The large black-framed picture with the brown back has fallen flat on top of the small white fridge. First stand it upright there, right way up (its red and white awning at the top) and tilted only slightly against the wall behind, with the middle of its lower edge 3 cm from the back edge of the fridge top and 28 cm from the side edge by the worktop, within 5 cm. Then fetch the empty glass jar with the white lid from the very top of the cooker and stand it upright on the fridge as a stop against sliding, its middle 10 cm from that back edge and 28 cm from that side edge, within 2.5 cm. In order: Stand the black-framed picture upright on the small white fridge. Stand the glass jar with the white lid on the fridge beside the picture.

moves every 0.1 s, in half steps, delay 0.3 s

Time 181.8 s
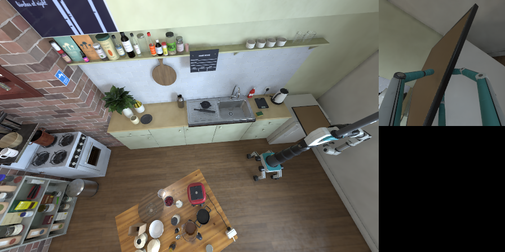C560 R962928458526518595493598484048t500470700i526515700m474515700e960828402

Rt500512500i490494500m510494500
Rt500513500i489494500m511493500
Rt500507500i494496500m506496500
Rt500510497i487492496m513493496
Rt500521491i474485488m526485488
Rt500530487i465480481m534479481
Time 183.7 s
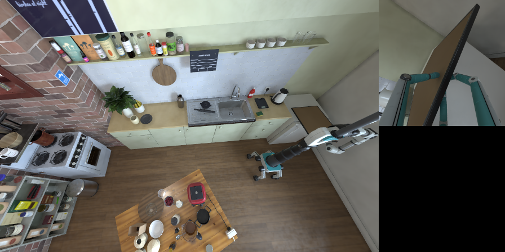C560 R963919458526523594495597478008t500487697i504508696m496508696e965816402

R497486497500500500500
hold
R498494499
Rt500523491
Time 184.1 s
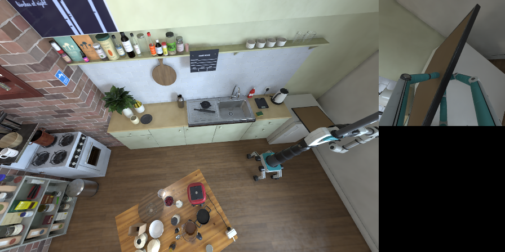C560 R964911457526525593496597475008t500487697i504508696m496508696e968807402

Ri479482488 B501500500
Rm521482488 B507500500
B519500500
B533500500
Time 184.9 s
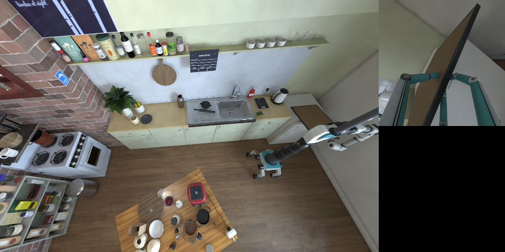C560 R963911466526525593496597475008t500487697i504508696m496508696e967807410

B559500501
B554500501
B546500500
B536500500
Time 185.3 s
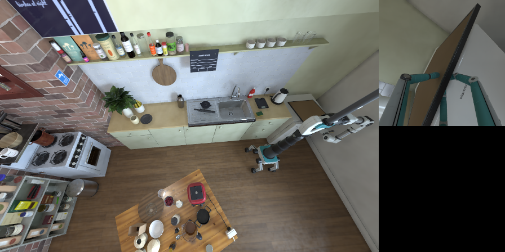C560 R960911493526525593496597475008t500487697i504508696m496508696e965807435

B523500501
hold
hold
hold
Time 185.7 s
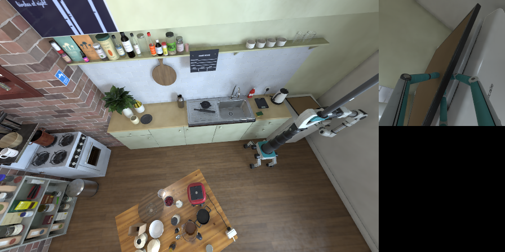C560 R958911512526525593496597475008t500487697i504508696m496508696e963807456

hold
hold
hold
hold
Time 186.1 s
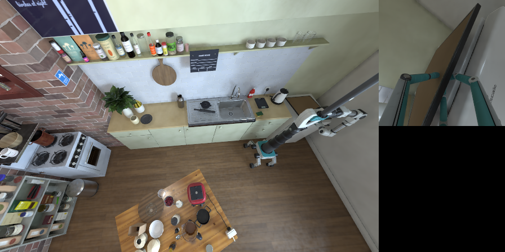C560 R958911513526525593496597475008t500487697i504508696m496508696e963807458

R496474501498500499500
R497450505493500496500
R497422511490500494500
R496406516488500495500
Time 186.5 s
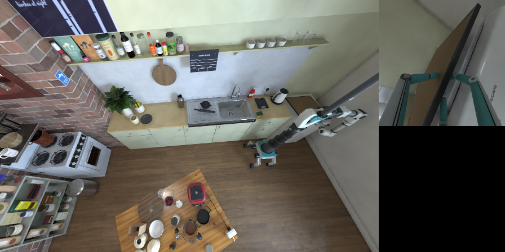C560 R958911513526525593496597475008t500487697i504508696m496508696e963807458

R496392524486500495500
R495380530486498493500
R496374538486496493500
R495372545486496493500
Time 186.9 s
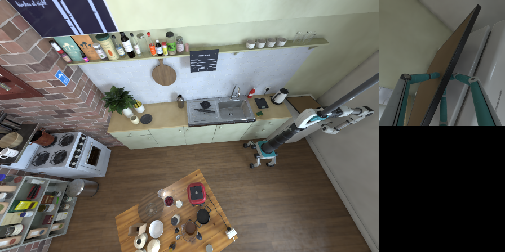C560 R958899515527531591499595468008t500487698i504508696m496508696e965794458

R495374551486496493500
R494376555486496493500
R493380560486496493500
R492382564484496494500t500522491i480483488m520483488
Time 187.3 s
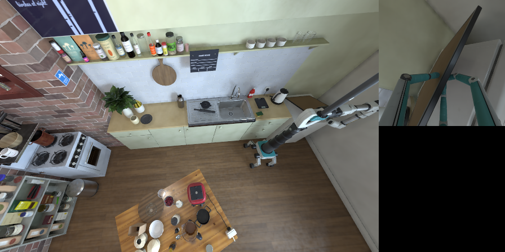C560 R958879522527539588503591459008t500487698i504508696m496508696e965768457

R490386571484496494500e439374479
R489388575486496495500e435386482
R488392582486496495500t500523491i479482488m521482488
R489396586486496495500t500524490i478482487m522482487
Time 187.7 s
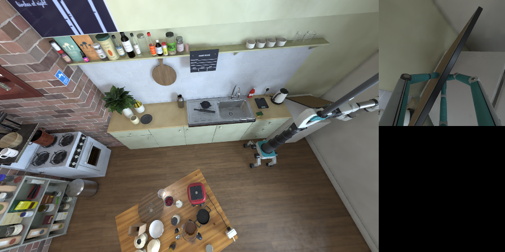C560 R958859532527546584507586450008t500487698i504508696m496508696e957742454

R488402588486496493500
R488408590486496493500e446440506
R489418586486496495500e461460502
R490426581489496497500t500525490e473474501
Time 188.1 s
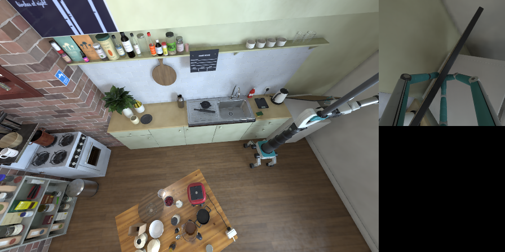C560 R956842547527554580510581442008t500486698i504508696m496508696e945722453

R490436573489496497500e479482508
R492446564491498496500e485488512
R492462541e496498507
Ri479482488m521482488e508506498
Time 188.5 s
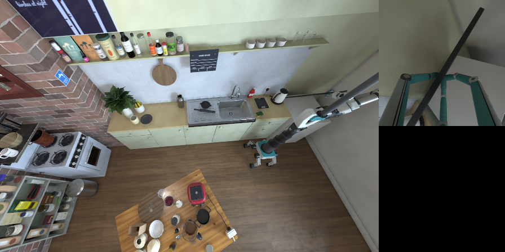C560 R955829561527561575513574434008t500486698i503508695m496508695e935711455

R496488501
Rt500525490
Ri480483489m520483489
hold
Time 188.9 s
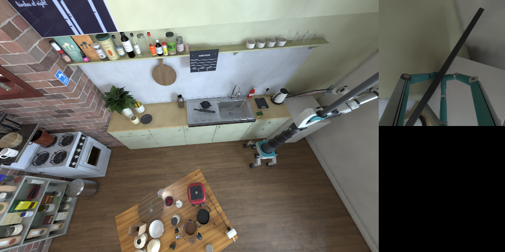C560 R955825569527564572514571431008t500485698i503507695m496507695e930708458

Rt500524490
hold
R494492493i481483489
R494492491
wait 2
Ri480483489
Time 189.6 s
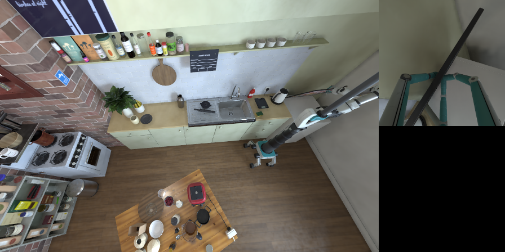C560 R955824569527564572514571432008t500485699i503507696m496507695e931708458

hold
hold
R495484512496500499500i481484489m519484489
R493474529494500500500t500514494i492490495m509490495
R492462550491500496500t500497499i510500501m490500501e480490532
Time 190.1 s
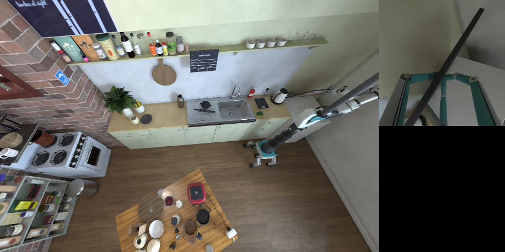C560 R954824568527564572514571432008t500485699i503507695m496507695e930708458

R489456561491500496500t500486501i521507504m479507504e489496528
R488454565488498495500t500484501i521507504m479507504e498504525
R489458567488498495500i517506503m483506503e505508528
R491462569490500492500t500497500i510502501m490502501e507512533
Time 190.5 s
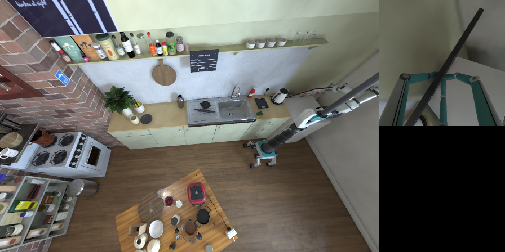C560 R954821574528567569515568428013t500483698i508508696m492509696e926705462

R490464573489502490500i507500501m493500501e503514545
R491466575487502489500t500501500i503499500e502516553
R489468584485500490500m499498500e497518567
R487468592482500488500i499498500m501498500e494524580
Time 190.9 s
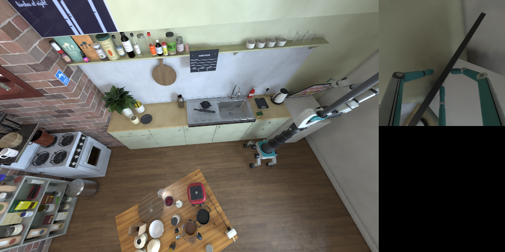C560 R953814586530570564518562424053t500469699i529517700m471517700e924704467

R485472601482500488500i498498500m502497500e501534589
R484476604482500488500i497497500m503497500e514552592
R486480603483498490500m503497499e522566593
R488482602483498492500i497499499m503498499e521574596
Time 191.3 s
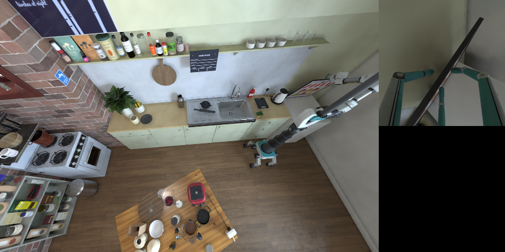C560 R952808601535574557522553418054t500470699i530517700m469517700e921706478

R489486598484498494500m503498499e515578595
R488490590484498496500m503499500e510580593
R489494577487496497500e503576584
R492494564489496497500m501501500e496570573
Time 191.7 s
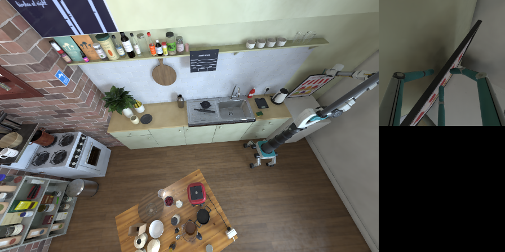C560 R950805620538578549525543413048t500470699i527515699m472514699e923715494

R493496552493498498500m500501500e491560562
R494496539496498499500m499501500e491550552
R494492526e493536537
R495482514e500526523
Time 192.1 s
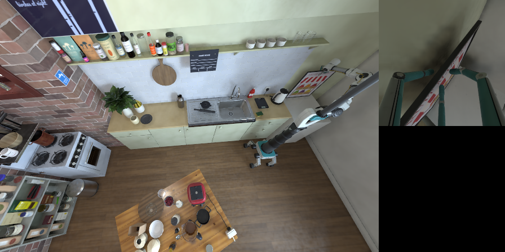C560 R949805633539581543527534410046t500470699i526515699m475514699e924727509

R497472503499500498500e505520511
R497464497e510520506
R498456494e511518503
R498448492e510512497
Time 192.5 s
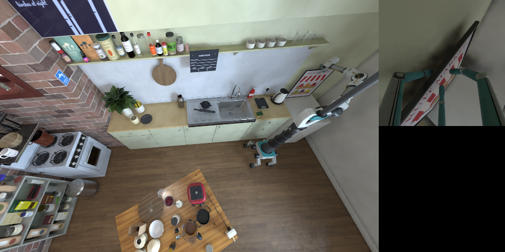C560 R948804638539582542528533410047t500470699i526515699m474515699e922733515

R498442486e513508495
R497440480e513504488
R499452480e510500491
hold
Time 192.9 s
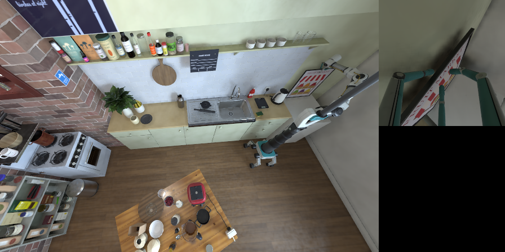C560 R948797638539582541528532409047t500470699i526515699m474515699e924735515

hold
hold
hold
hold
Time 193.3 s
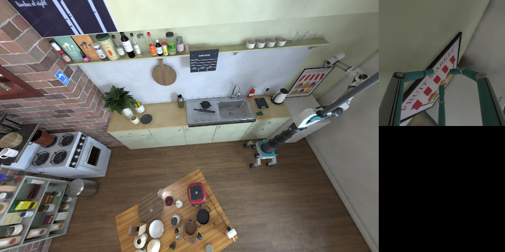C560 R948790635539582541528532410047t500470699i526515699m474515699e926734512

R493486475506504509500t500496500i504503500m496502500
R488476456511510518500t500491500i508505500m491505500
R486464431517516526500t500486500i512507500m487508500
R484458415518520530500t500484500i514508500m486509500
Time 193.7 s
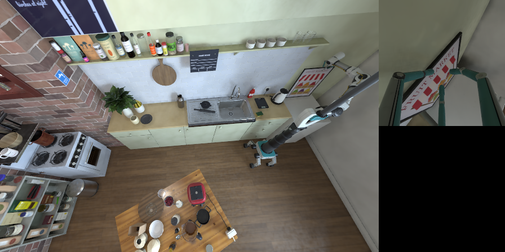C560 R948790635539582541528532409047t500469699i526515699m474515699e926734512

R475452405522524538500t500484500i515509500m486509500
R466448401523526541500t500484500i515509500m485508500
R454452419526528545500t500489500i511506500m489506500
R444460442526528545500t500494500
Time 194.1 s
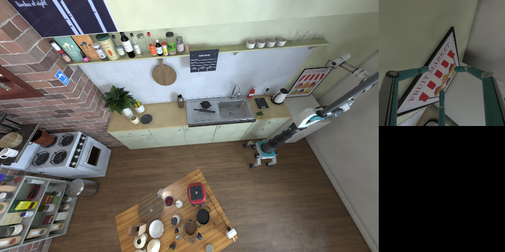C560 R946784624531583546513545412083t500451699i541524699m458524699e935732501

R431466466527528547500i502501500
R421468482527528547500
R415468485527528547500
R413468485527528547500
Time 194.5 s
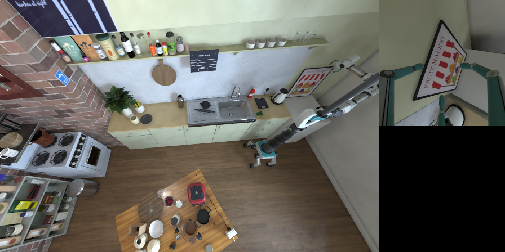C560 R937777612518581556485559420112t500438699i554531699m446531700e947735485

R412468486529530548500
R412470486529530548500
R412470486529528548500e519532487
R412470486529528546500e516530492
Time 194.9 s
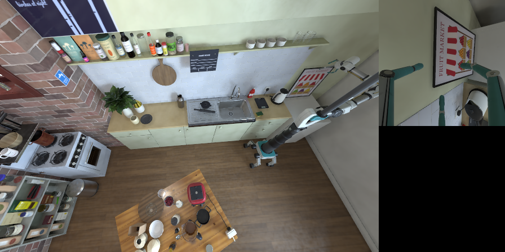C560 R922771611507574567455562436113t500437699i554531699m445531700e951739480

R412470486529528546500e514528496
R410470486529528548500e509520502
R408470487529528548500e504514507
R407470485529528548500e500508515
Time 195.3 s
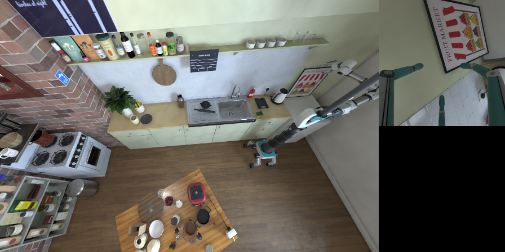C560 R907765610501562579429555457113t500437699i554531699m445531700e953742478

R410472486529528546500e493500520
R414474487526526545500e486494526
R421476490525524541500e483490529
R427476490522522538500e480486532
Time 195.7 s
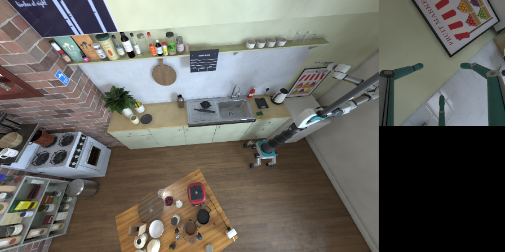C560 R892760609500547588410538480113t500437699i554531699m445531700e953743479

R435478490521520534500e478484533
R442480490518518530500e478486533
R448484493517514525500
R457484493513512519500
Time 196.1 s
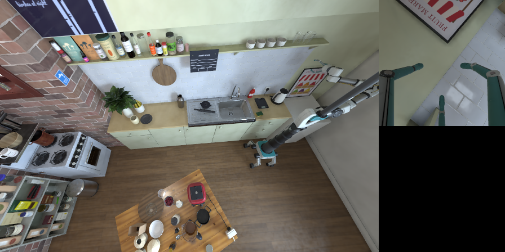C560 R879755608504535594401517498113t500437699i554531699m445531700e949739485

R472490495507508513500
R484492496504504507500
R495496495
hold
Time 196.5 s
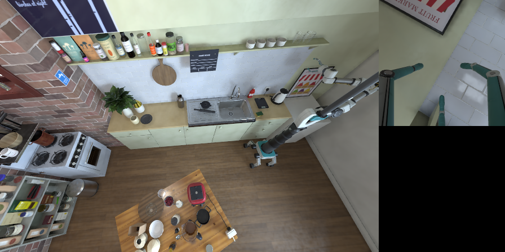C560 R871752607508527596400502508113t500437699i554531699m445531700e944735491

hold
R497498497
hold
hold
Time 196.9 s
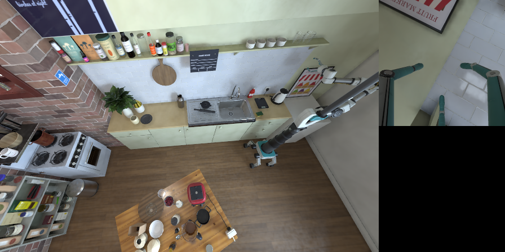C560 R870752607508526596400500509113t500437699i554531699m445531700e942734492

R498500499
hold
hold
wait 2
B500500502
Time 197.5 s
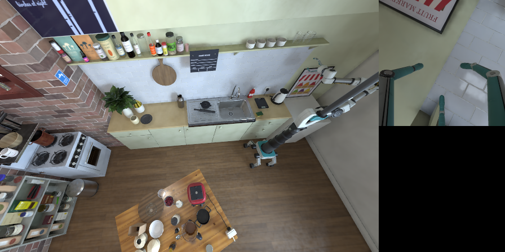C560 R870752607508526596400500509113t500437699i554531699m445531700e943734492

B499501506
B497502513
B495504520
R495496495 B494505526
B492506533
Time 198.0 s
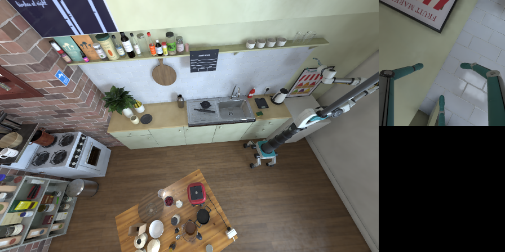C560 R868752608507526596400500507113t500437699i554531699m445531700e942734493

B490506540
B489507545
B488508551
B487509556
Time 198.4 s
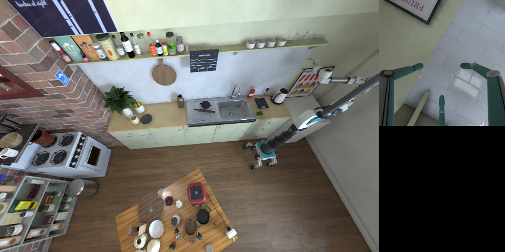C560 R851752608498526597400500498113t500437699i554531699m445531700e936734500

B486509561
B484510566
B483511570
B483512573
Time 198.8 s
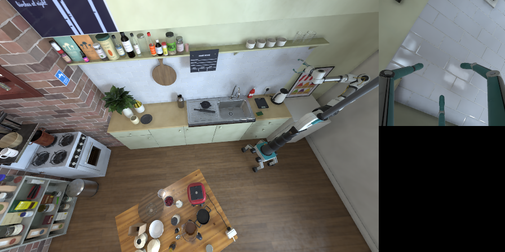C560 R821752605483526595402500482113t500437699i554531699m445531700e922734511

B482512576
B481512578
B480512580
B480512582
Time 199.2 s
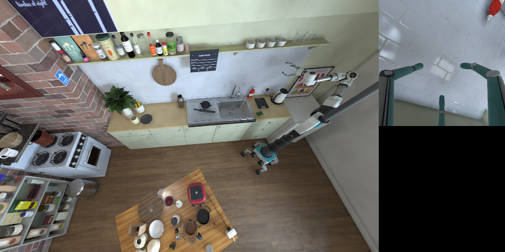C560 R781752593463526589408500461113t500437699i554531699m445531700e902734523

B480513583
B480513583
B480513582
B480512581
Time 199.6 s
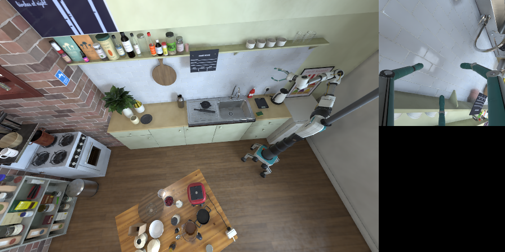C560 R741752569442526577420500440113t500437699i554531699m445531700e875734531

B481512580
B481512578
B482512575
B483511572
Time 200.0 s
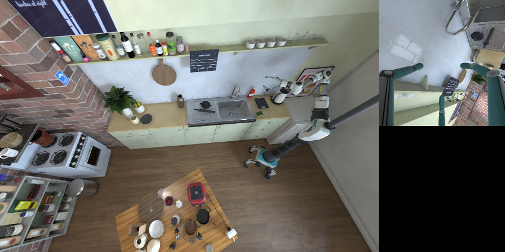C560 R707752535424526560438500422113t500437699i554531699m445531700e846734533

B483510569
B484510565
B486510560
B487509555
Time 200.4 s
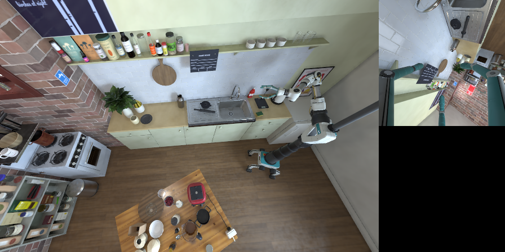C560 R684752498413526541457500410113t500437699i554531699m445531700e820734528

B488508550
B490507544
B491506538
B492505531
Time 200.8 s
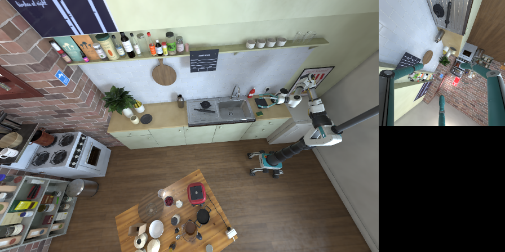C560 R673752466407526525474500403113t500437699i554531699m445531700e801735519

B494504525
B496503518
B497502511
B499501505
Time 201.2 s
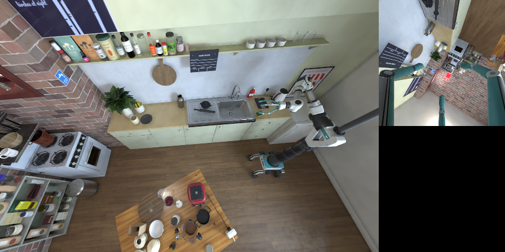C560 R669752446405526514485500401113t500437699i554531699m445531700e789735512

hold
hold
hold
hold
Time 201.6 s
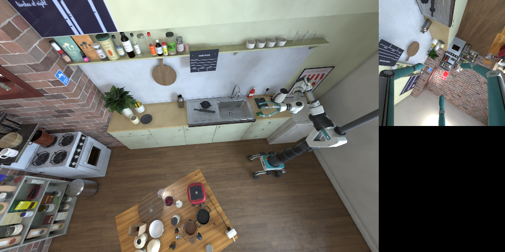C560 R668752440404526511488500401113t500437699i554531699m445531700e786735509

hold
hold
B503499500
B507499500
B511498500
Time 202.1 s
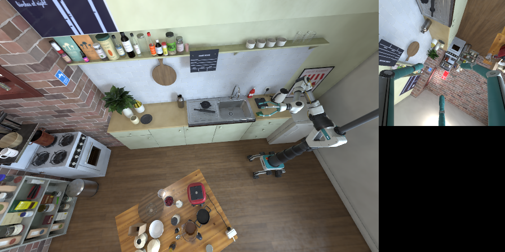C560 R668752441404526511488500401113t500437699i554531699m445531700e786735509

B515497501
B519497501
B523496500
B526496500
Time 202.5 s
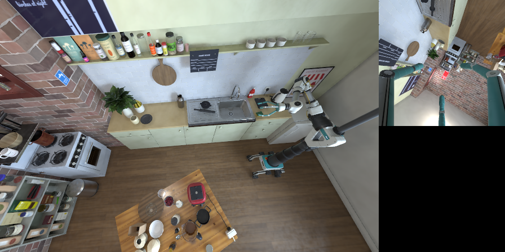C560 R665752441404526511488500401113t500437699i554531699m445531700e783735510

B530495501
B533494501
B537493500
B540493501
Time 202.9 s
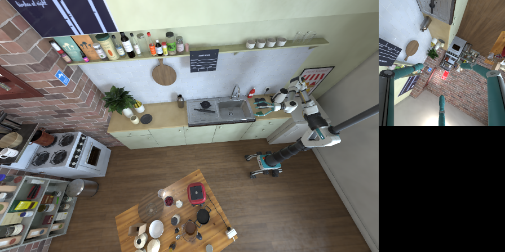C560 R654752442404526511488500401113t500437699i554531699m445531700e773735511

B544493501
B547492501
B549491501
B552491501
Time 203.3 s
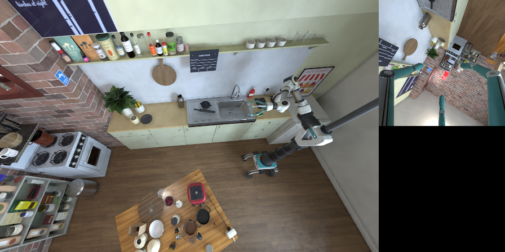C560 R637752443404526511489500401113t500437699i554531699m445531700e756735512

B555491501
B557490501
B560490501
B562489501
